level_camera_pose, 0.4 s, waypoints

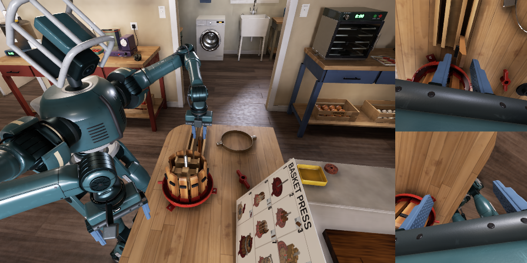R -196 500 261, 1 100 0, -83 1 -55, 106. L -4 561 705, 0 100 1, 99 0 -12, 34. Base. Camera 1504, -1 61 80, 100 2 0
R451625315501600500417501445106 L499640426500600501599500488034 B500500500

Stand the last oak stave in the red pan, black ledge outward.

R451625315501600500416501446106 L499647426500600500599500490035 B499500500
